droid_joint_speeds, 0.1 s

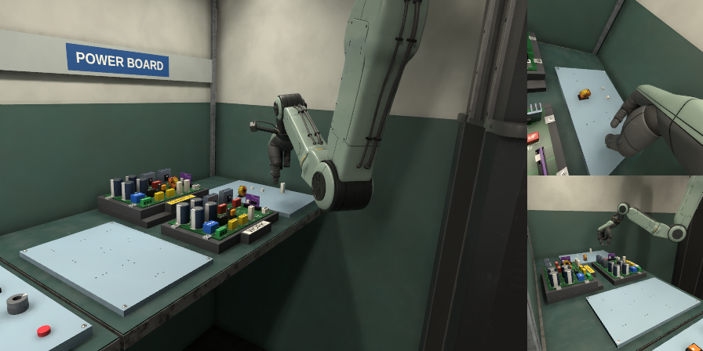R joints 57 8 111 -9 -83 12, 362 -453 96, -1 -1 -100, 33 -94 0, 6, tips 20 38 148, 22 72 149, 8 53 88, -13 49 79. Torso joints 668. Camera 93 596 370, 27 -93 -24, -96 -29 4

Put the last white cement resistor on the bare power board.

[0.37, 0.31, -0.43, 0.69, 0.17, -0.95, 0.91, 0.000, 0.000, 0.000, 0.000, 0.000, 0.000, 0.000, 0.000, 0.000, 0.000, 0.000, 0.000, 0.000]
